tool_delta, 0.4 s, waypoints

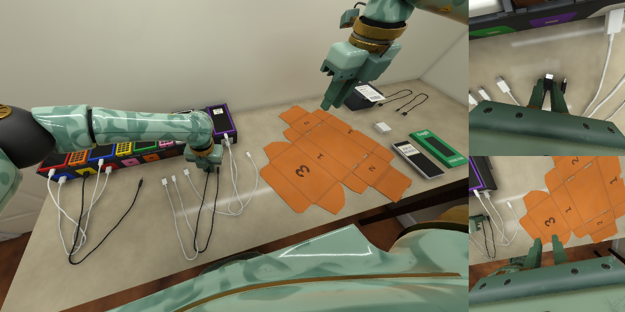R 230 234 309, 1 100 0, 96 -1 28, 21. L -92 493 279, 1 100 1, 99 -1 -11, 15. Base. Camera 1267, 0 83 56, 100 0 0

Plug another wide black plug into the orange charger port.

R500500500 L500500509500500500498
